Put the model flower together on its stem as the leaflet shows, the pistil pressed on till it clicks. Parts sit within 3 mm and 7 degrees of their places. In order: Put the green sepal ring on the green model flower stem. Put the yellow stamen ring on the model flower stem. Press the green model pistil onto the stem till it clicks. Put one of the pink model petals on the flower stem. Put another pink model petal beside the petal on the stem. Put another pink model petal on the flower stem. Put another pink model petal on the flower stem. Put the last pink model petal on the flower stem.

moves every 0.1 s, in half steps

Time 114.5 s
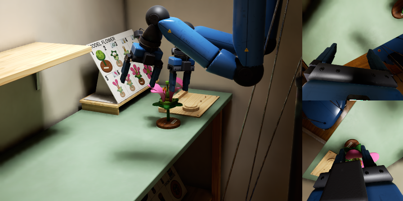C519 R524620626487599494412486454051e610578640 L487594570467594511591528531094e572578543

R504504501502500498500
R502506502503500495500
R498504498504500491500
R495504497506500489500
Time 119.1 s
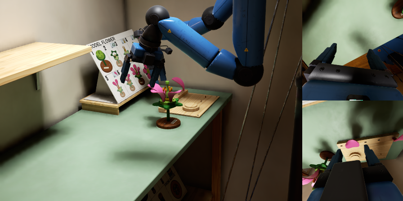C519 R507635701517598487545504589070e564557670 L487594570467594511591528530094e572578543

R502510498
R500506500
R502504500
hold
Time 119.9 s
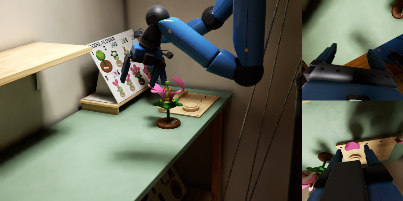C519 R508640700517598487545504589070e564556670 L487594570467594511591528530094e572578543

R505534495500500502500
R505528497
R503520497
R502512498
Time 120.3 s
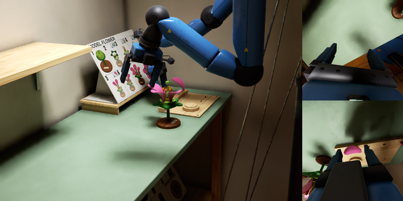C519 R509646699516598488545504589070e563555670 L487594570467594511591528530094e572578543

R502508500
R502504500
hold
R500500500500500500460
R500500500500500500460
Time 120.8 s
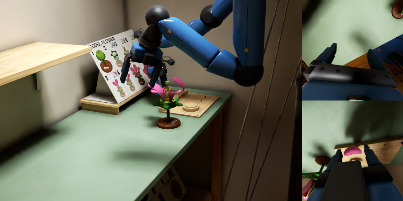C519 R509646699516598488545504589070e563555671 L487594570467594511591528530094e572578543

R500498500500500500460
R500498500500500500460
R500500500500500500460
R500500500500500500490
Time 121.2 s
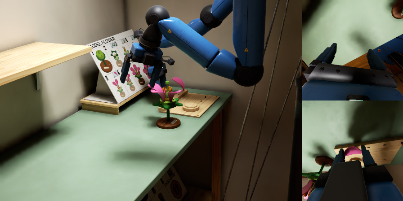C519 R509646699516598488545504589053e563555671 L487594570467594511591528530094e572578543

R500500500500500500490
R500500500500500500490
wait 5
R500488500
R500476500
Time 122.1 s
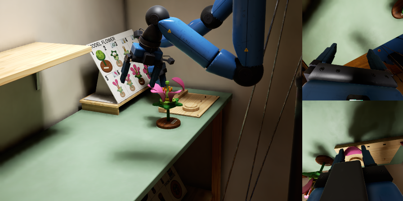C519 R509645699516598488545504589053e563555670 L487594570468594511591528530094e572578543

R502462498500502502500
R505450495500510502500
R511446483503530505500
R514446472506548509500
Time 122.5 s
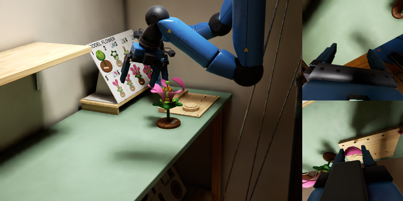C519 R510634697510599488558504581053e571563666 L487594570468594511591528530094e572578543

R517454466506562511500
R517460466505570511500
R517466466503572512500
R517468464501572512500
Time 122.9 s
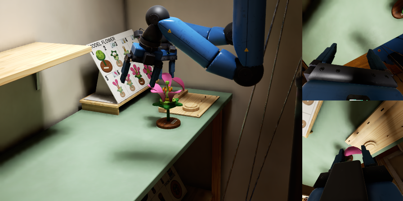C519 R514625689495599490591509542053e585571658 L487594570468594511591528530094e572578543

R518470461499572513500
R521468456499572513500
R524466452496574511500
R526466449494574510500
